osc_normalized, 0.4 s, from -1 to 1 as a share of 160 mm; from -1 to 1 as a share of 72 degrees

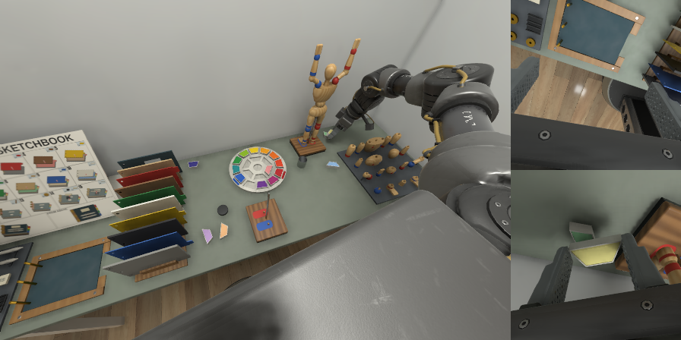R 562 -630 55, 26 16 -95, -50 87 1, 52. L 456 439 310, 0 0 -100, 0 -100 0, 110. Base. Head -25 53. Camera 118 -32 639, 54 -25 -80, -42 -91 0

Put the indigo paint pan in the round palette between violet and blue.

[0.069, -0.018, -0.050, 0.000, 0.000, -0.004, 0.39, 0.000, 0.000, 0.000, 0.000, 0.000, 0.000, -1.00, 0.000, 0.000, 0.000, 0.000, 0.000]
